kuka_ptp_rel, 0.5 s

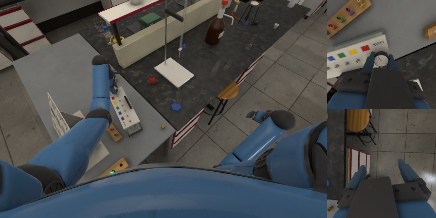R joints 52 -1 125 6 -96 -11, 357 -529 225, 37 -30 -88, -63 -78 0, 94. L joints 7 39 61 0 -100 82, 652 280 175, 0 0 -100, 100 -3 0, 39. Torso joints 827. Base. Camera 95 -4 885, 48 -3 -88, -6 -100 0

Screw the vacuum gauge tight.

R: PTP_REL {A1 0.00, A2 0.03, A3 -0.05, A4 0.00, A5 0.01, A6 0.00}
L: PTP_REL {A1 -0.07, A2 0.22, A3 -0.45, A4 -0.16, A5 0.09, A6 -58.92}
L: GRIP(0.0)
